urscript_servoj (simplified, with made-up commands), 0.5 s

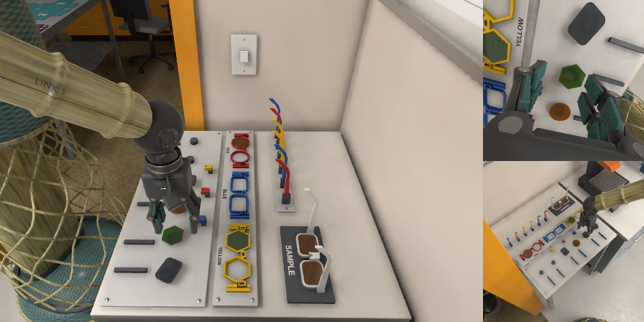R joints 125 30 33 109 -67 -48 -54, 712 -182 67, 1 0 -100, -95 -33 -1, 60. Torso joints 735. Base. Camera 989 -555 592, -26 72 -64, 94 34 0
servoj([2.1757, 0.5240, 0.5837, 1.8956, -1.1769, -0.8426, -0.9449])
rq_move(118)
set_torso([0.735])
set_base([0.000, 0.000, 0.0000])

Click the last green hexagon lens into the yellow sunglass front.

servoj([2.1750, 0.5273, 0.5629, 1.9239, -1.1935, -0.8206, -0.9276])
set_base([0.000, 0.000, -0.0001])
